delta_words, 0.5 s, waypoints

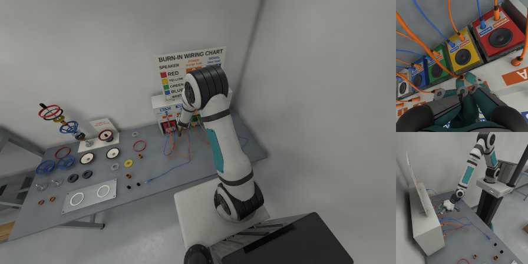R -107 745 671, -12 74 66, -31 -66 68, 28, tips 0 41 58, -14 9 69, 11 7 142, -11 7 142, 11 0 74. Base. Camera 918, 0 80 61, 100 0 0

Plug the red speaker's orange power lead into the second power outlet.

R left 5 up 4 away 17 tipaway 1 cw 2 tipleft 3 close 15t500497522i520489455m490497495r509499497l485505446 B500500500
